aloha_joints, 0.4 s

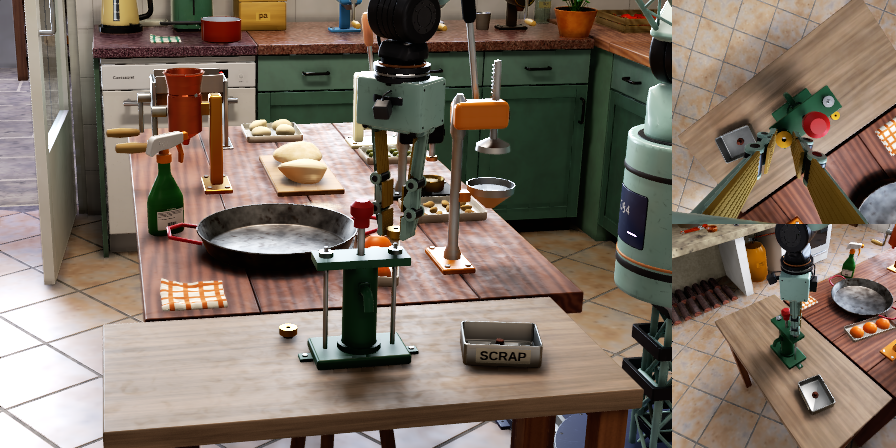R joints -31 44 90 0 46 -15, 762 434 995, 0 0 -100, 71 -70 0, 29. Torso joints 160. Camera 1190 2127 1562, -18 -93 -31, -98 18 1
[-0.536, 0.762, 1.575, -0.005, 0.804, -0.256, 0.16, 0.160]

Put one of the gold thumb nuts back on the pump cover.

[-0.535, 0.773, 1.581, -0.004, 0.788, -0.257, 0.10, 0.160]
